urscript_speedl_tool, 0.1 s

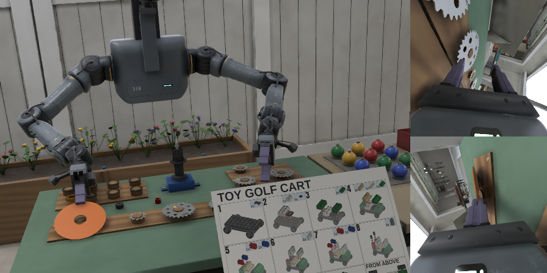R -406 531 1211, 20 37 -91, -8 93 36, 1. L 156 505 1314, -20 38 -90, -8 -93 -37, 62. Base. Camera 581, -2 28 96, 100 6 0

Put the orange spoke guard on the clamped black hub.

speedl(in_tool([0.000, -0.037, -0.015, 0.08, -0.02, 0.05]), a=5) # right
rq_move(255) # right
speedl(in_tool([0.000, 0.000, 0.000, 0.00, 0.00, 0.00]), a=5) # left
rq_move(87) # left
set_base([0.000, 0.000, 0.00])
